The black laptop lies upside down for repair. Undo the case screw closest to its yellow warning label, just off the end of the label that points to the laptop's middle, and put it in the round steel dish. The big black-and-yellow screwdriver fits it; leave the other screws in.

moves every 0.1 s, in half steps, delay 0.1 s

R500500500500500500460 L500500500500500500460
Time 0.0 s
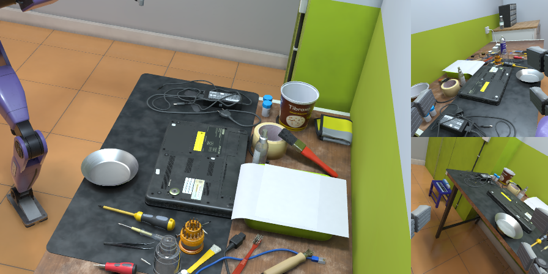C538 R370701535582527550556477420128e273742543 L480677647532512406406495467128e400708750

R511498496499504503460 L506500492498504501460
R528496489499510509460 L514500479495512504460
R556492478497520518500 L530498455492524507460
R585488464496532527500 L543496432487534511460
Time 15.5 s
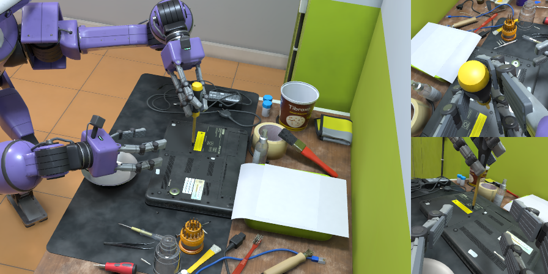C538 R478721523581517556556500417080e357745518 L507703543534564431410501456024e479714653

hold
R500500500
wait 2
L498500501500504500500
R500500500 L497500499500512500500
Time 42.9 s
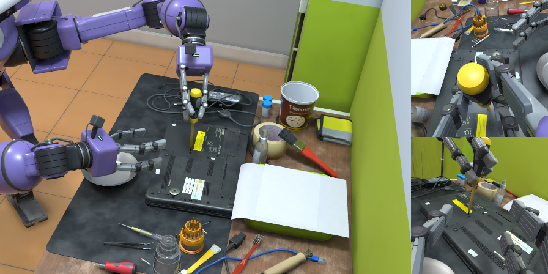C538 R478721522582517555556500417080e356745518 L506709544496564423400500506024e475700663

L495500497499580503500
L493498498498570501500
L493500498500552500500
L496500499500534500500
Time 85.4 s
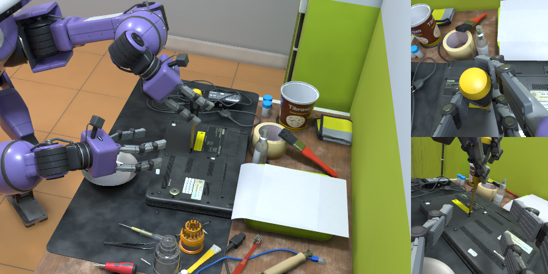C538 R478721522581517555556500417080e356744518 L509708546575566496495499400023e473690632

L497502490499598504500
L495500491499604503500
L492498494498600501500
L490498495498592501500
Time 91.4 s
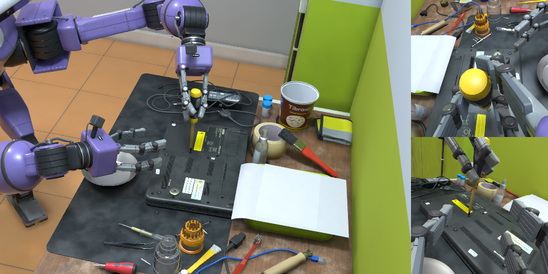C538 R478721522582517555556500417080e356744518 L506708543497566425400499503023e476701658

L493500498498578501500e505494398
L494498500498562501500
L494498500500542500500
L494500500502526499500
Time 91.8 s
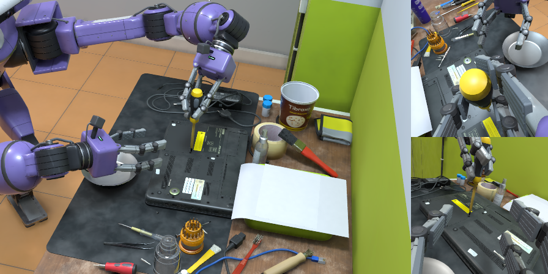C538 R478721522582517555556500417080e357745517 L505708544461565435414499551023e477700642

L496504501502514499500
L498506501
L500508500
L500508500
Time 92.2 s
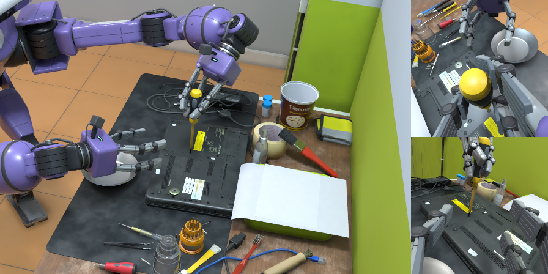C538 R478721522582517555556500417080e356745517 L504709544453566441421499561023e476699634

hold
L502510499
hold
hold
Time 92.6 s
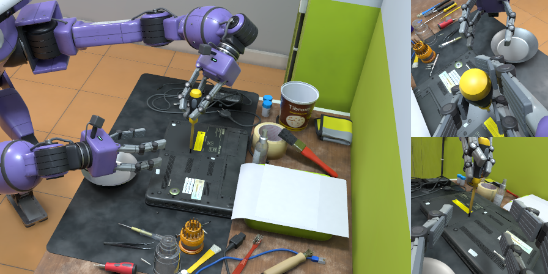C538 R478721522582517555556500417080e356745517 L504709544453565441421499561023e476700635

L501510497503496501500
L501510496502490499500
L503510495502480499500
L505510496503470501500
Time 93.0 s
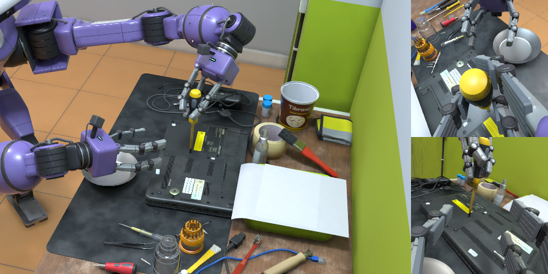C538 R478721522581517555556500417080e357745517 L504709544457566438418499557023e476700637

L508510498503460501500
L508510498502450499500
L508510499500440500500
L510510499503432501500
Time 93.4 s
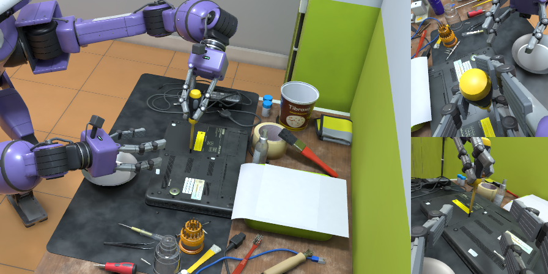C538 R478721522581517555556500417080e357745517 L505709543485566426402499520023e476701656

L511512501503426501500
L511512501503422501500
L509512503503420501500
L509512503503420501500
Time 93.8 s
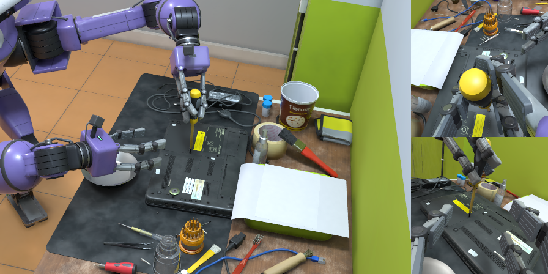C538 R478720523581517556556500417080e357745517 L507709543528566430407499462023e475700663

L509512503501420502500e504484453
L510510505501420502500e504482434
L508510506501420502500e502482415
L508510506501418502500e498482402
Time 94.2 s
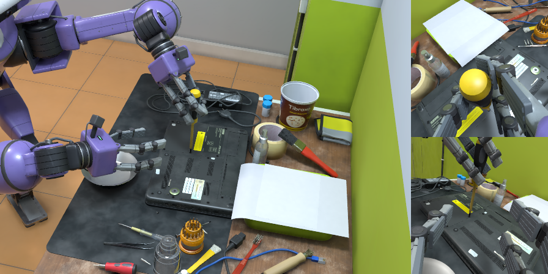C538 R478721522581517555556500417080e357745517 L508709545562566458445498416023e476696650

L504510507500420500500e491482394
L502510508500426500500
L502510506502434499500
L502510506502444499500
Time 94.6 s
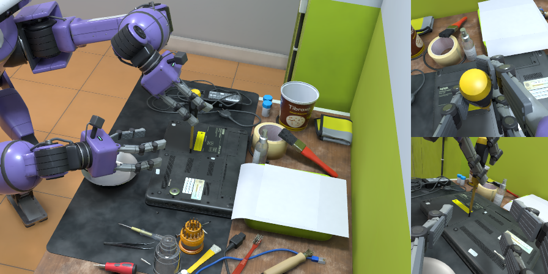C538 R478721522582517555556500417080e357745517 L509709546575566493492498400023e474693633

L502510506500456500500
L501510504501466502500e482486457
L501510502500476500500e483476474
L501508502502486499500e489484485
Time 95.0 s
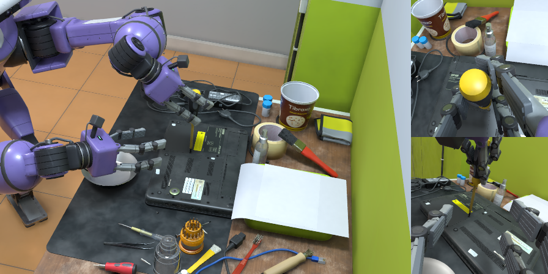C538 R478720522582517555556500417080e356745517 L509709547573566516523498403023e470691619

L503502501501492502500e493490490
L503496501501498502500e496490499
L502494499500508500500e502496508
L500496500499516498500e509500527
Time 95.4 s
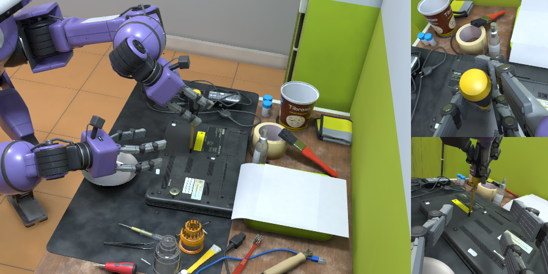C538 R478721522581517555556500417080e356745517 L509708547572567519526499404023e468688617

L501500497500532500500
L500500494500550500500
L499500492501570502500
L499500492501584502500
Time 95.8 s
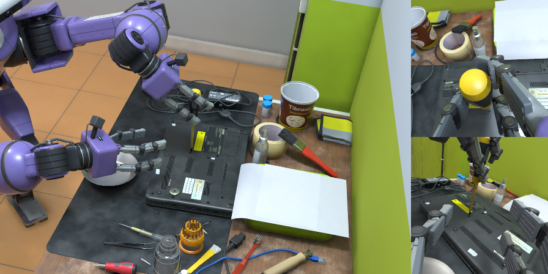C538 R478721522581517555556500417080e356745518 L509708546575566496496499400023e471688627

L499500490499598503500
L494502489499604503500
L491498492499600503500
L492498494498592501500
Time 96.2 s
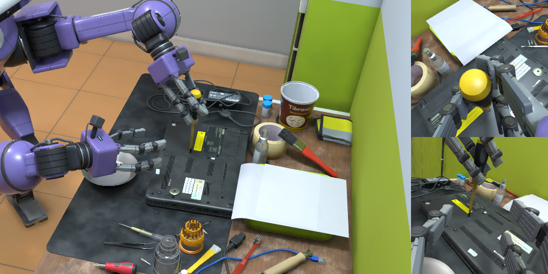C538 R478721522582517555556500417080e356745517 L508709544552567447430499429023e475695653

L492498496498586501500
L493498498498584501500
L495498497498582501500
L493498498500584500500
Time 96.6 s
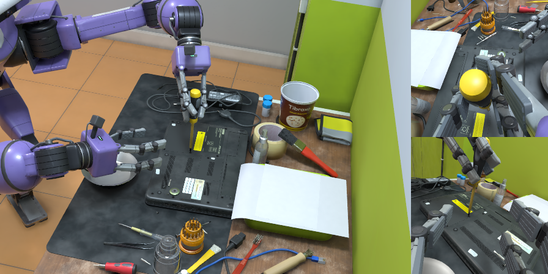C538 R478721522582517555556500417080e356745518 L506708543509567426401499487023e475699663

L491498499500586500500
L491498499499578503500
L494500500501562502500
L494500500500544500500
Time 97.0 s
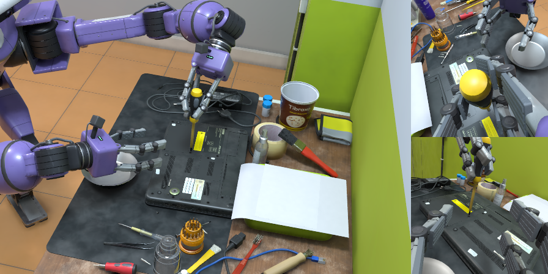C538 R478721522582517555556500417080e356745517 L505708544464566434411498546023e477700647

L494500500500528500500
L496504501
L500506500502504499500
L500508500e497498503
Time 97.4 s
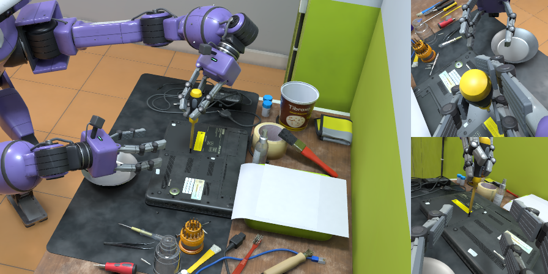C538 R478721522582517555556500417080e356744518 L504708544453566441421498561023e476699634

L499508498500500500500e499498509
L500510500
hold
L501510497
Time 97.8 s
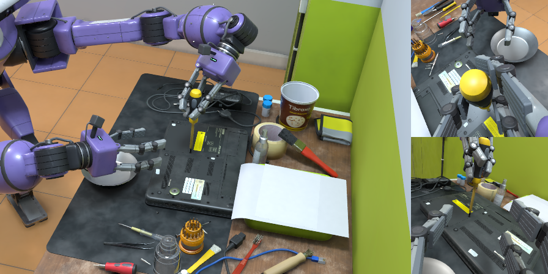C538 R478721522582517555556500417080e356744518 L504709544453566441421499562023e476699634

hold
hold
L501510497502496499500
L501510496504490499500
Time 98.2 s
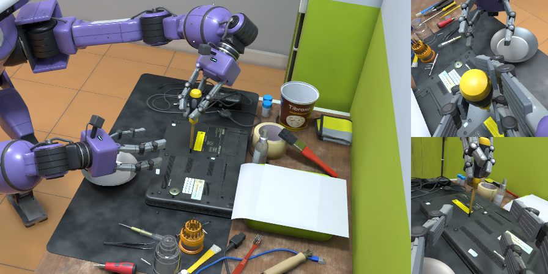C538 R478721522582517555556500417080e356744518 L504709544454566441421499561023e476699634

L503510495502482499500
L505510496502474499500
L508510498503462501500
L510510497501452502500
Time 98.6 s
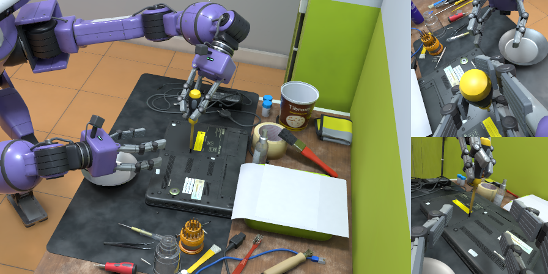C538 R478721522581517555556500417080e356744518 L504709543464567435412499547023e476699641

L508510499500442500500
L510510499502432499500
L510512499503426501500
L511512501503422501500
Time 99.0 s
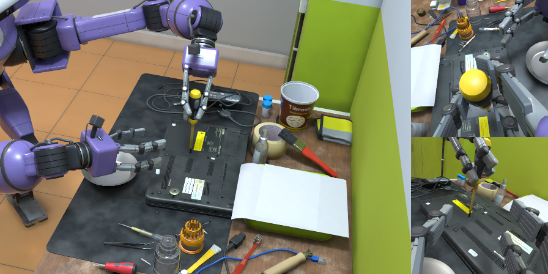C538 R478721522581517555556500417080e356744518 L506709543504567426400499494023e475699661

L511512503503420501500
L509512503501420502500
L510512505501420502500e502484460
L510512505501420502500e502480441
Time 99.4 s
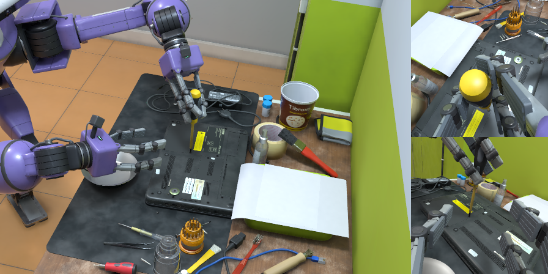C538 R478721523581517555556500417080e356744518 L507709543541567438417499445023e475698661

L508510506501420502500e503486417
L508510506501420502500e501492399
L506510506501420502500e494488395
L504510507500424500500
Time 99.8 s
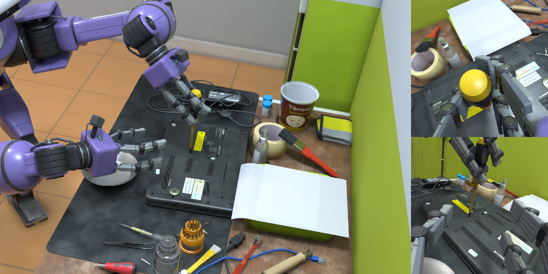C538 R478720522582517555556500417080e357745517 L509709545568567471463498407023e475695645

L502510508500432500500
L502510508500442500500
L500510506500452500500
L501510504500462500500e483490453
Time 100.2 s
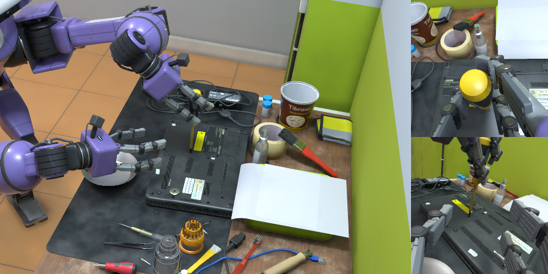C538 R478721522582517555556500417080e357745517 L509709547574567506510498401023e472692625

L501510502503474501500e484484469
L501510502501484502500e488484483
L503504501e494490494
L502498499e496490499
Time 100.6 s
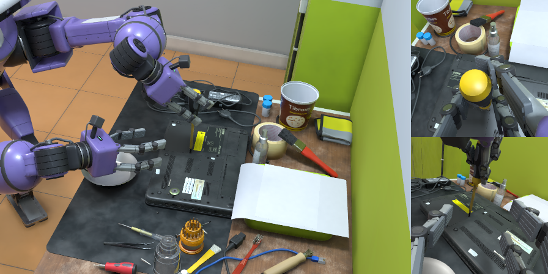C538 R478721522582517555556500417080e356745518 L509709547572567519527498404023e468689617

L502496499500504500500e500494506
L499496498499514498500
L499498496500530500500
L501498496500546500500
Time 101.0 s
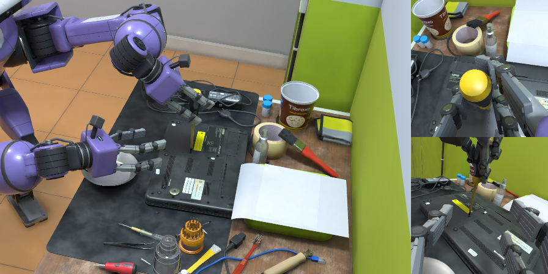C538 R478721522581517555556500417080e356745517 L509708547573567513519498402023e468688619

L502498493500564500500
L499502490499582503500
L497502490499596503500
L495500491501604502500
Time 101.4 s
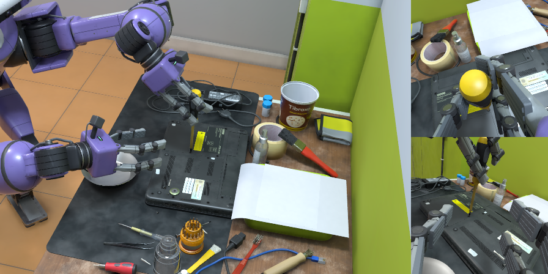C538 R478721522582517555556500417080e356745517 L509709544566567468457499410023e475693644

L493498492501602502500
L491498492499594503500
L492498494498588501500
L492498496498586501500
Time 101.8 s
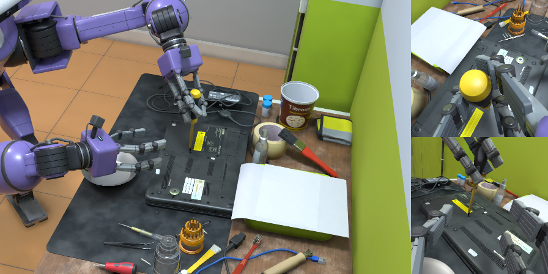C538 R478721522582517555556500417080e356745517 L507708543533568435411499454023e475698659

L493498498498584501500
L493500498499584503500
L493500498499588503500
L492500501498580501500
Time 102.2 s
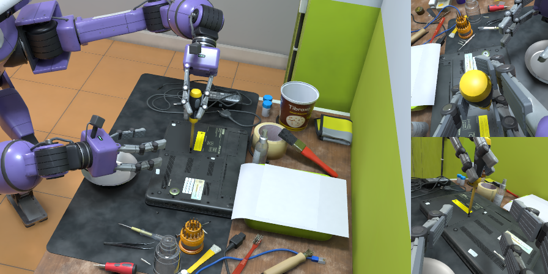C538 R478721522582517555556500417080e356745517 L505708543479568429404498527023e476700652

L492500501500564500500e497490398
L492500501502544499500
L494498500500528500500
L498502501500514500500
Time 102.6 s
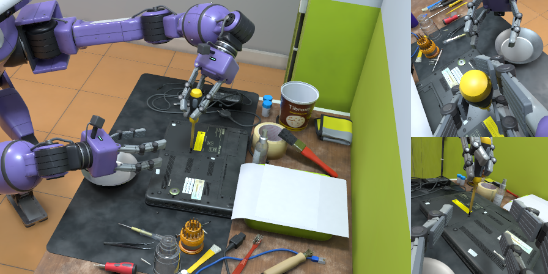C538 R478721522582517555556500417080e356744518 L504708543456567440418498558023e476699637

L500506500
L498508501
L500508500
L500510500
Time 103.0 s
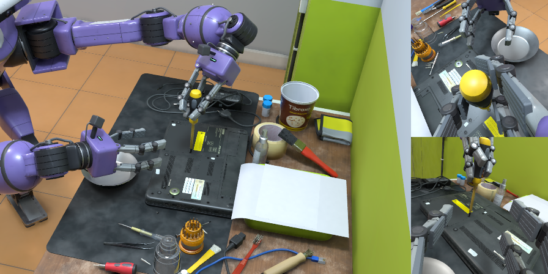C538 R478721522582517555556500417080e356745517 L504709543454567442421499561023e475699634

hold
L502510499
hold
hold
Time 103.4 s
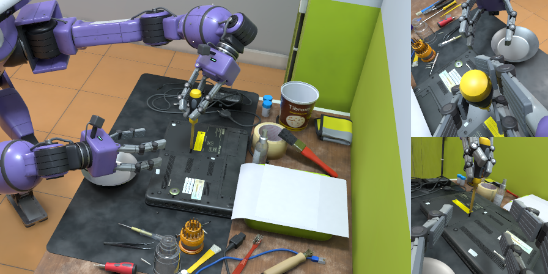C538 R478721522582517555556500417080e356745518 L504709544454567442421499561023e476699634

L502510499503498501500
L502510499501492502500
L504510499501482502500
L506510498503474501500
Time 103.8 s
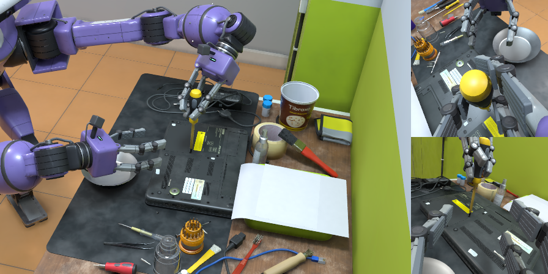C538 R478721522581517555556500417080e356745518 L504709544458566438417499556023e476699638

L505510496503462501500
L508510498503452501500
L508510499501442502500
L510510499501434502500
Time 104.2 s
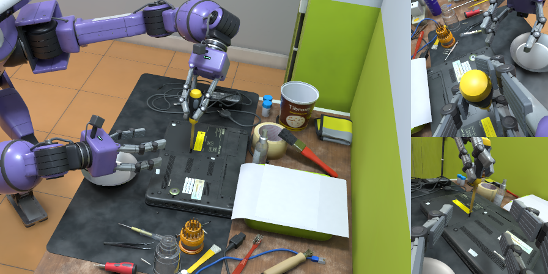C538 R478721522581517555556500417080e356745518 L505709543478567429404499529023e477700650

L508512499503426501500
L510512499503422503500
L509512501503422503500
L509512503501422504500
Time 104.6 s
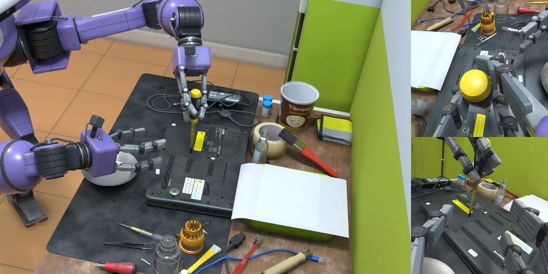C538 R478720522581517556556500417080e357745517 L507709543519567428404499473023e475700663

L509512503501420502500e502486466
L508512504501420502500
L508512504501418502500
L508512506501418502500
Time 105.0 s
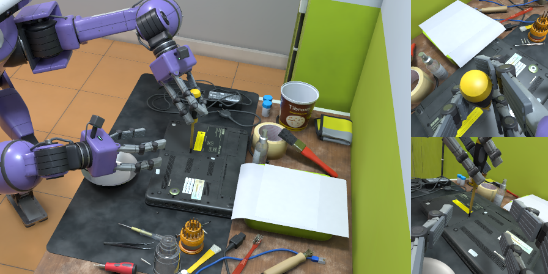C538 R478721522581517555556500417080e357745517 L508709544557566451436498423023e475697656

L506510506501420502500
L504510507500424500500e487482399
L502510508500432500500e482482411
L502510506500440500500
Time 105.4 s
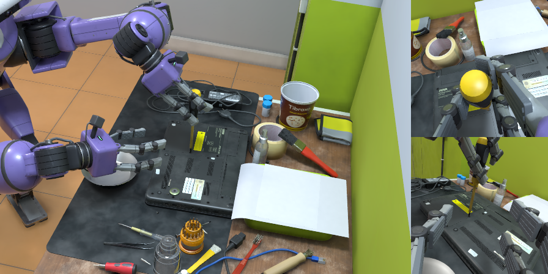C538 R478720522581517555556500417080e356745517 L509709546574567491489498401023e474693634

L501510504500452500500
R502502499 L501510504500462500500
L501510504500472500500e486492471
L503510501500484500500e488484483
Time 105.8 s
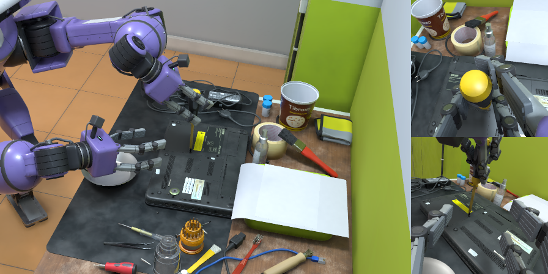C538 R478721522582517555556500417080e356745518 L509709547573567515523498403023e470691619

L502506499500492500500e493488490
L502498499
L502496499500504500500
L502496499500512500500
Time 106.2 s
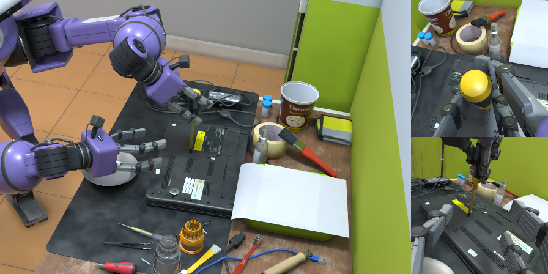C538 R478721522582517555556500417080e357745518 L509708547572567518526498404023e468688617

L501498497500528500500
L501500496500544500500
L502500493498562501500
L499500490499580503500
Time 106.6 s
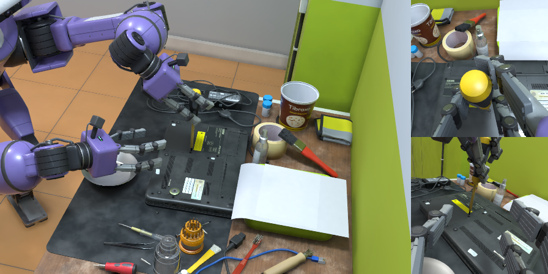C538 R478721522581517555556500417080e356745518 L509708546575566500501498400023e471689625

L497502490501596502500
L495502491501604502500
L493500492499602503500
L491498492499594503500
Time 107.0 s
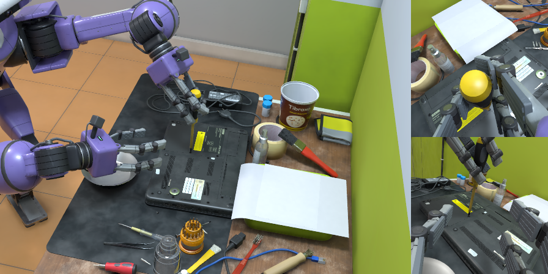C538 R478721522582517555556500417080e356745517 L508709544550568446427499431023e475696656

L492498494498588501500
L494498496498586501500
L495498497498584501500
L493500498498586501500
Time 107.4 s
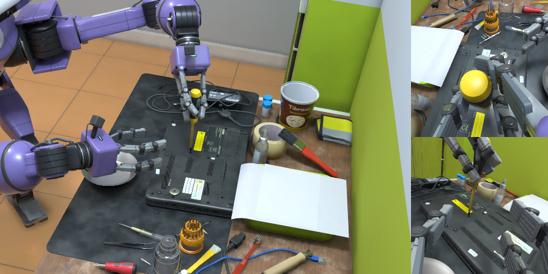C538 R478721522582517555556500417080e356745518 L506708543512568427402498483023e475699662

L491500499500588500500
L492498501500580500500e504492402
L492500501501566502500e497492398
L492498501500546500500
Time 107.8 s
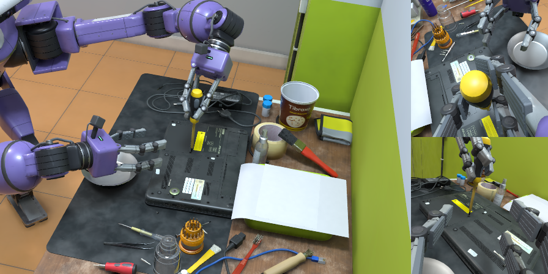C538 R478721522582517555556500417080e356744518 L505708543462567436413498549023e476699642

L494502500500528500500
L498504501502516499500
L497506499
L497506499
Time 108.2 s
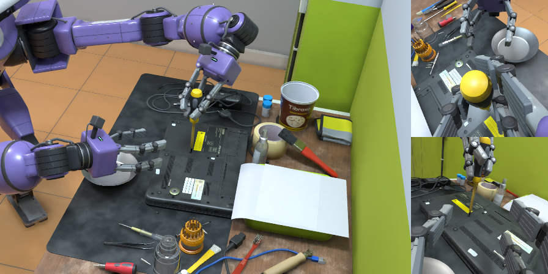C538 R478721522582517555556500417080e356744518 L504708544454567442421498561023e475698634

L500510500
hold
hold
hold
hold
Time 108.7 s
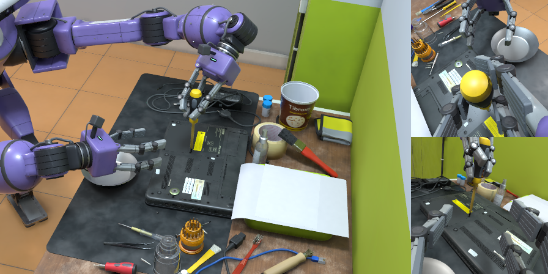C538 R478721522582517555556500417080e356744518 L504708544454567442421499561023e475699634

L500510500501494502500
L499510498501488502500
L503510497503480501500
L505510496503472503500
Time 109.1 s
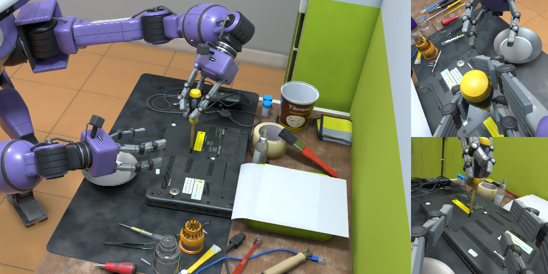C538 R478721523582517555556500417080e356744518 L504708543458567439417499556023e476699637

L506510498501460502500
L506510498501450502500
L508510499501440502500
L510512499503430503500
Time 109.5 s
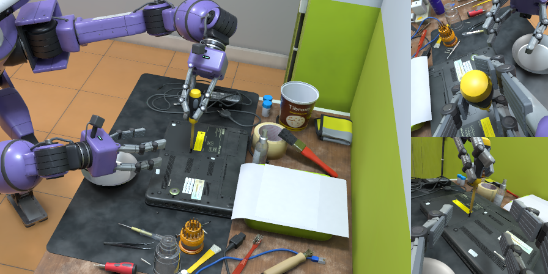C538 R478721522581517555556500417080e356744518 L505708543485566427402499519023e476700656

L511512501503424503500
L509512501503422501500
L509512501501422502500
L509512503501422504500
